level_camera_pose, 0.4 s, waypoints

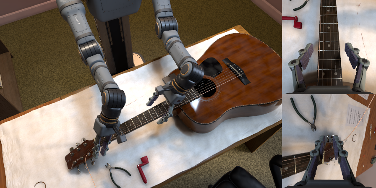R -189 826 275, -31 81 -50, -72 -55 -43, 20. L 20 831 437, -58 77 -28, -44 -1 90, 80. Camera 935, -4 84 54, 100 4 0
R453706319469581450428445457020 L505708359442577472456499590080

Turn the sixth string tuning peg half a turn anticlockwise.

R457687325469581450428445457061 L508692361443577471456500590080
